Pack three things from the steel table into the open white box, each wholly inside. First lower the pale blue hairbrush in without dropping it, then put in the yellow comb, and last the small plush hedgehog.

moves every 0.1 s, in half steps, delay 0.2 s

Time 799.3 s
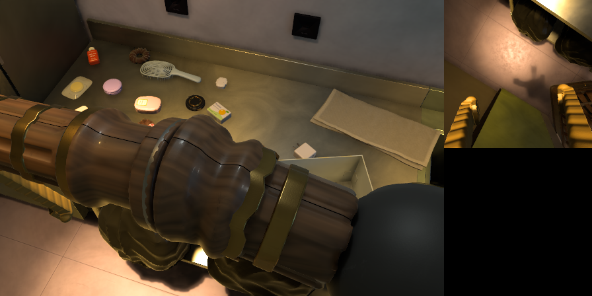C554 R405667328500600500593500537140

hold
R505502512
R510508532500500500493
R515516558
R521522581500498500493
R525526596502494501500
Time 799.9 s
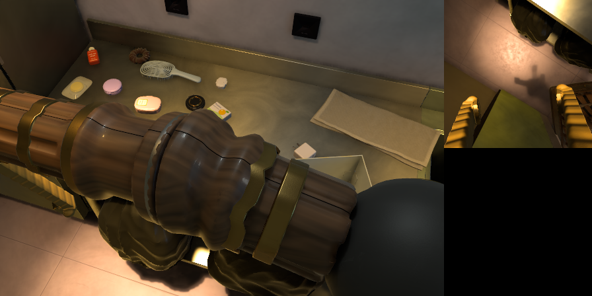C554 R407669335500600500593500537133

R527528603504492501494
R526528605504492501500
R526528605504490501494
R526528605506488502500
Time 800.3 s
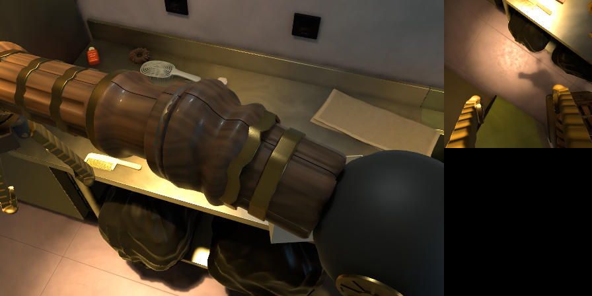C554 R412675356499600500591501542123

R529528604506486500495
R529528604506484500500
R526528605508484502494
R526528605507484504500
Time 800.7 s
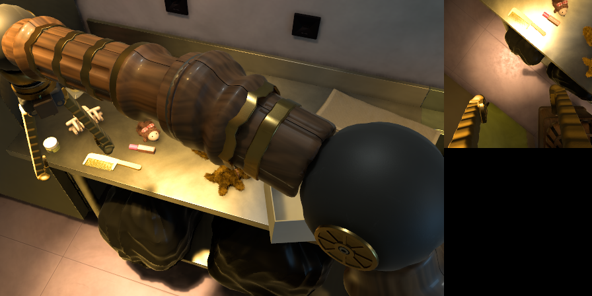C554 R418681379498600502586501551114

R526528605506484502494
R526528605506486502500
R527528603506486502495
R527528603508484502500
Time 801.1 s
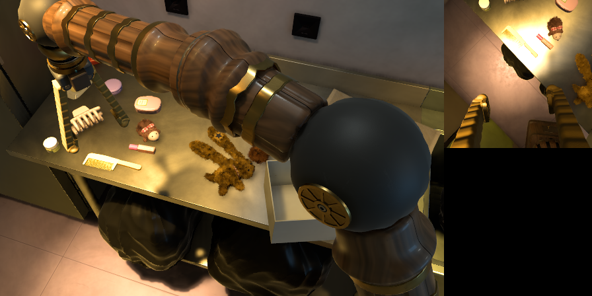C554 R424687402495600504579501561104

R526528605507484504494
R526530605505484504500
R527528603506484502494
R527528603506486502500
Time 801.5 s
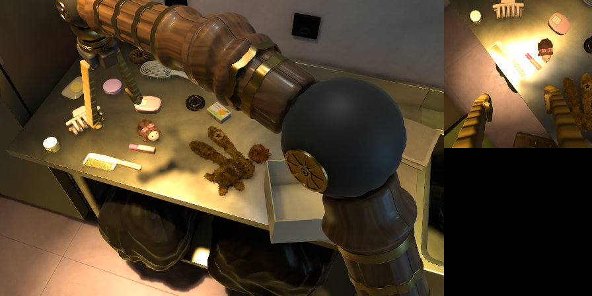C554 R430693425492599506571501570094

R528528606505486504495
R526530605505484504500
R526526605505484504494
R526528605505486504500
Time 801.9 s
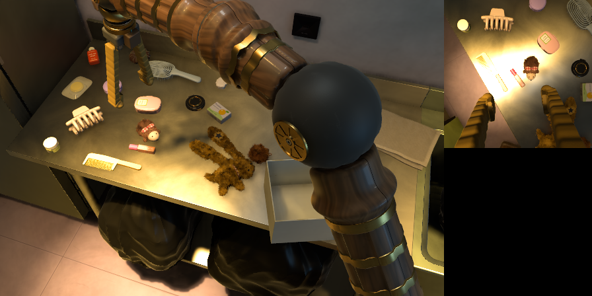C554 R435700447489599508563501578085

R526530605505486504494
R527528603505484504500
R529528604505484504495
R527530603505484504500
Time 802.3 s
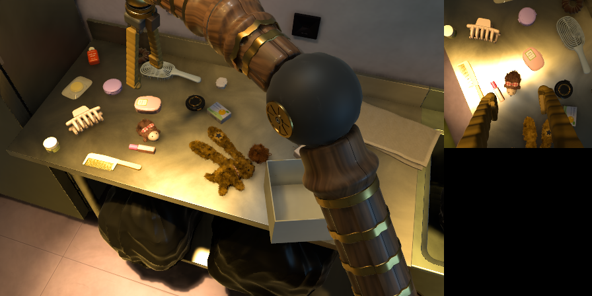C554 R441706470486599508553501585075

R525534603505484505494
R525536603503486505500
R526540601503486503494
R525548596503486503500
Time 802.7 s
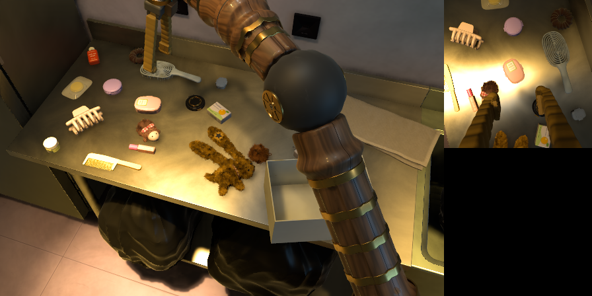C554 R447713492482598508543501590064

R523554594505488505495
R524564590503490505500
R520570583503490503496
R519582574504492501500
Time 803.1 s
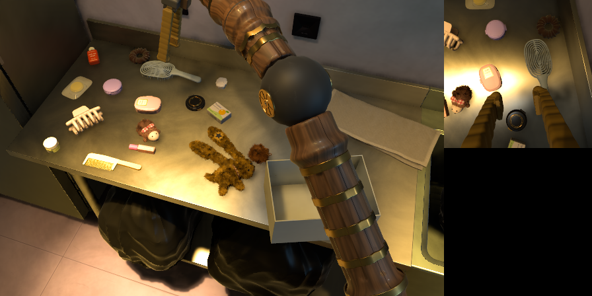C554 R452724513478597507534501594055

R516588563
R513594549501498502500
R508596531
R503582518
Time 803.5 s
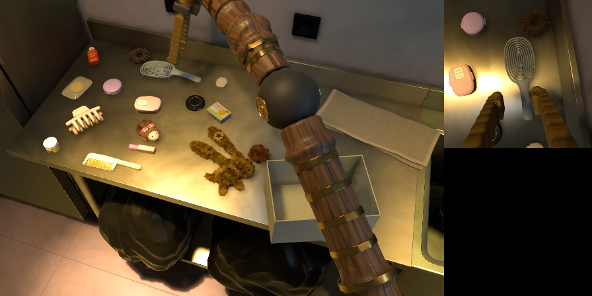C554 R455743527477597506530501595052

R500558506
R501530502
hold
R500500500
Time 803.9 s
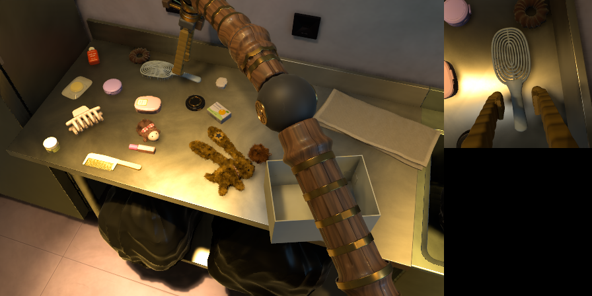C554 R456757529477597507530501596052

hold
hold
R501506498
R500518492
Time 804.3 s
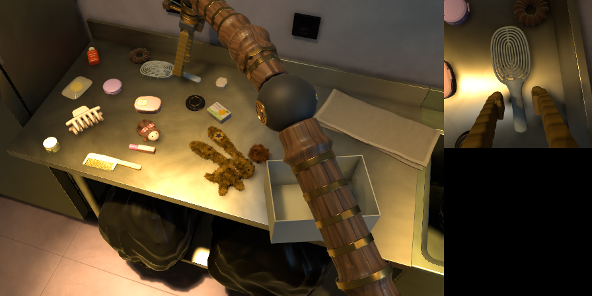C554 R456757529477597507530500596052

R500530492
R501538496
R501538498
R500530500
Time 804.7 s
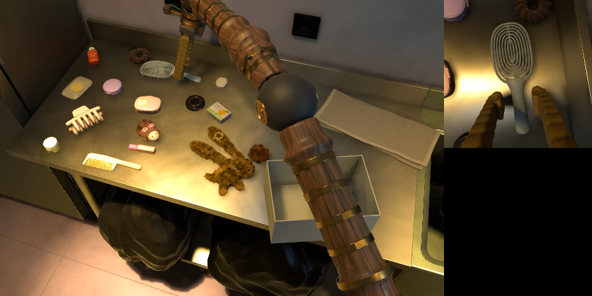C554 R456763528477597507530500595052

R500516500
hold
hold
R500498500501498498460
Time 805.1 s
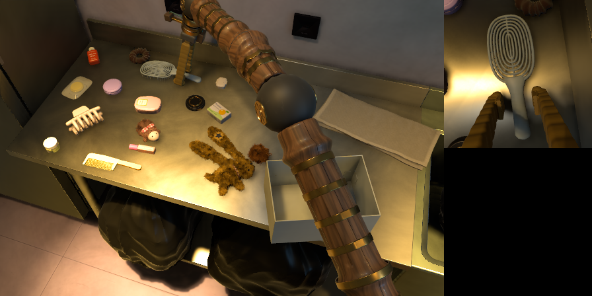C554 R456768528477597507530500595052

R500498500500498500460
R500500500500500500460
hold
R500500500500500500460
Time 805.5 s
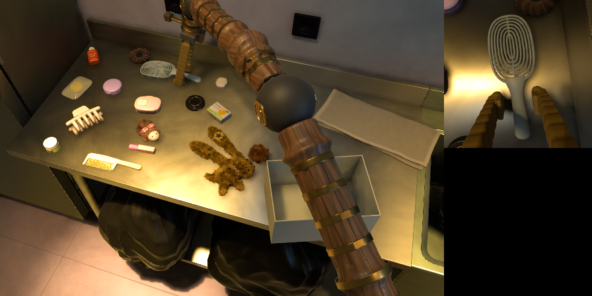C554 R456767528477597507529500596050

R500498500500500500460
R500498500500500500465
hold
hold
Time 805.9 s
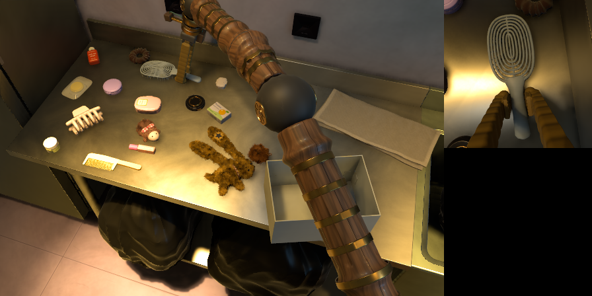C554 R456767528477597507529500596026

hold
hold
R501488498
R501468498
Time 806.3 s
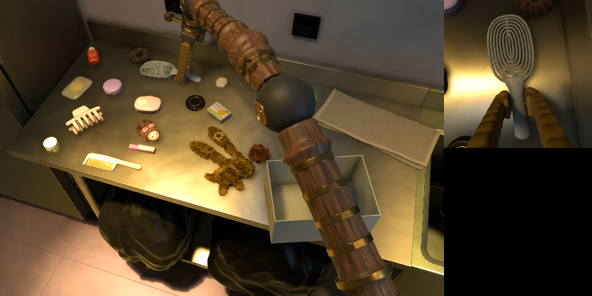C554 R456767528477597507529500596025

R506446493
R514434481
R520440472
R521462471
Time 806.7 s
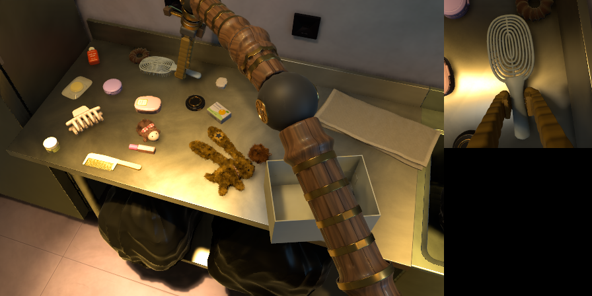C554 R457758526477597507529500596025

R514482479
R507492491
hold
hold
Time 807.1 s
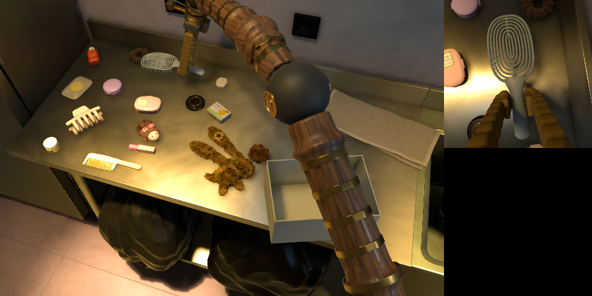C554 R460753522477597507529500596025

R502496499
R512488489
R522476473
R540464455
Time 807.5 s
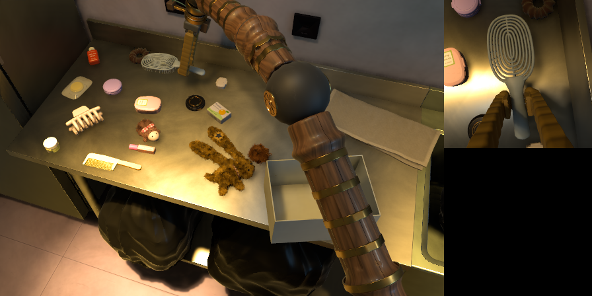C554 R461752521477597507529500596025

R552456440500498500500
R561450432498496499500
R564450427498494499500
R565454425498492499500
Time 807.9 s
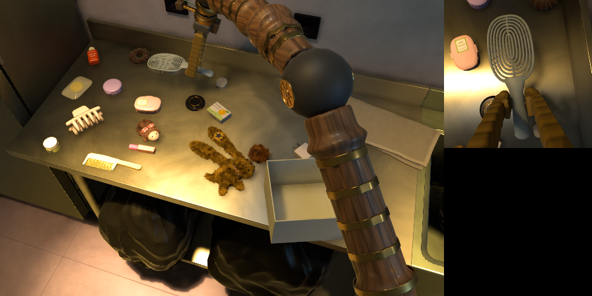C554 R472743509476597508528499596025

R565456423499490498500
R567462425497490497500
R567464423497492497500
R568468422498492499500
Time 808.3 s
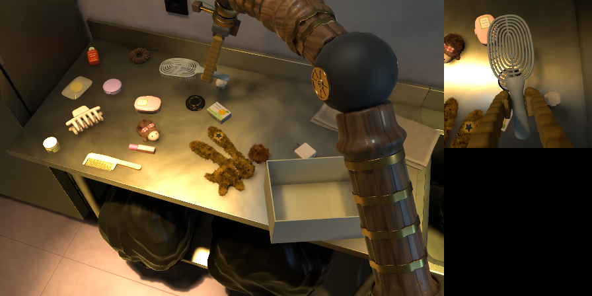C554 R486734493476597506522499598025

R568470422498492499500
R570474422496492499500
R570476420497490497500
R568478420499490498500
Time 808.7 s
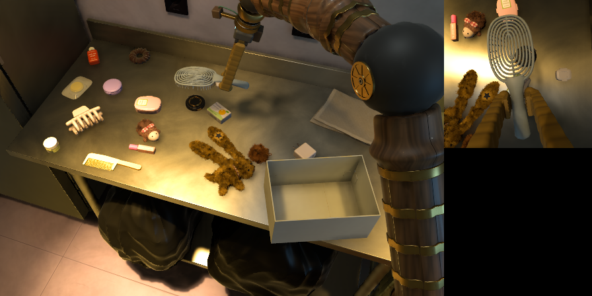C554 R501728476475597505516499599025

R570482420499492498500
R570486420498492499500
R570488420498490499500
R570490420497490497500
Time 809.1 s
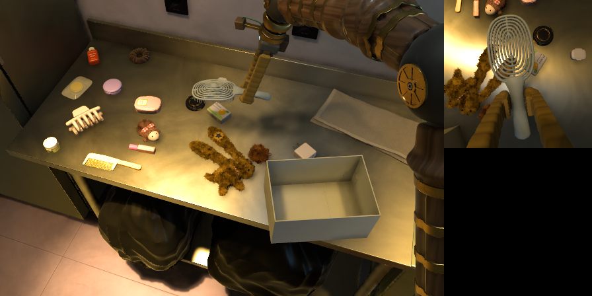C554 R516724459475597503510499600025

R570492420497492497500
R572496421499492498500
R573498419498490499500
R571500418498490499500
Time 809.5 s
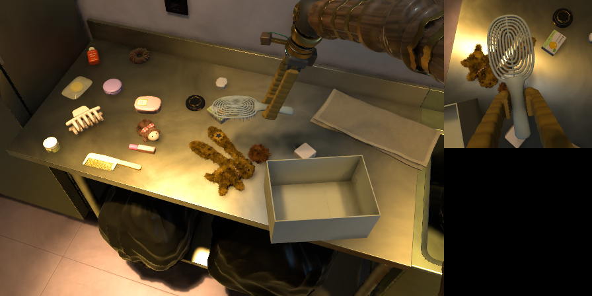C554 R532723441475597502503499600025

R571502418499492498500
R570504420499494498500
R570506420
R570506420497496497500
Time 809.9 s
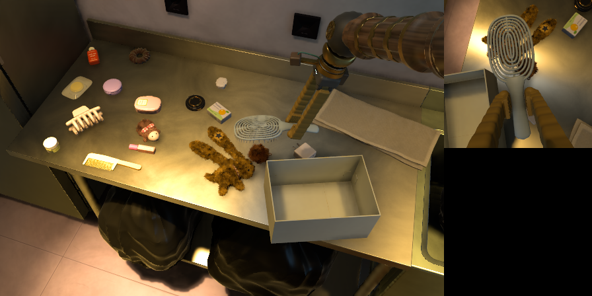C554 R547724424475597501497499600025

R570506420
R567506423
R561504430
R546502447
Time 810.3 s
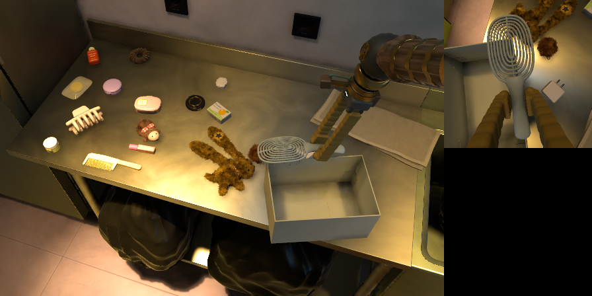C554 R562725406475597500496499600025

R530502467
R515502485
R505500495
hold
